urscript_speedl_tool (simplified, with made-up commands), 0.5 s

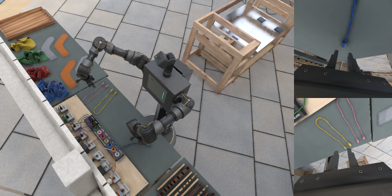R -324 1502 1118, 29 94 16, -49 0 87, 27. L 173 1688 682, 57 81 -11, 19 0 98, 30. Base. Camera 1745, 8 83 56, 100 -9 0

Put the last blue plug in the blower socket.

right: speedl(in_tool([0.000, 0.000, 0.000, 0.00, 0.00, 0.00]), a=5)
right: rq_move(191)
left: speedl(in_tool([0.021, -0.003, 0.041, 0.03, -0.02, 0.04]), a=5)
left: rq_move(198)
set_base([0.000, 0.000, 0.000])
